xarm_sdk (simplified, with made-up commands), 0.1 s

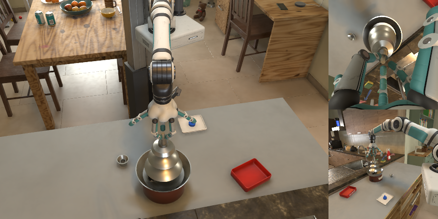R 688 -372 331, 3 -1 -100, 88 -48 3, 26, tips 0 -21 147, 113 -37 129, 12 17 147, -12 17 146, -113 -37 129. Base. Camera 1313 -745 1096, -64 38 -67, 52 85 0
arm.set_servo_cartesian([687.9, -371.6, 330.6, 178.2, -0.3, 61.4])
arm.set_gripper_position(138)
arm.move_thumb(0.0, -20.7, 146.5)
arm.move_index(113.1, -36.7, 128.7)
arm.move_middle(12.2, 17.0, 146.5)
arm.move_ring(-12.2, 17.1, 146.4)
arm.move_little(-112.6, -36.7, 129.2)
base.move(0.0, 0.0, 0.0)

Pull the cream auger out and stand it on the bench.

arm.set_servo_cartesian([687.6, -371.6, 323.3, 178.1, -0.3, 61.4])
arm.set_gripper_position(106)
arm.move_thumb(0.0, -18.7, 146.5)
arm.move_index(112.1, -36.7, 128.7)
arm.move_middle(11.2, 15.0, 146.5)
arm.move_ring(-11.2, 15.1, 146.4)
arm.move_little(-113.6, -36.7, 129.2)
base.move(0.1, 0.0, 0.0)
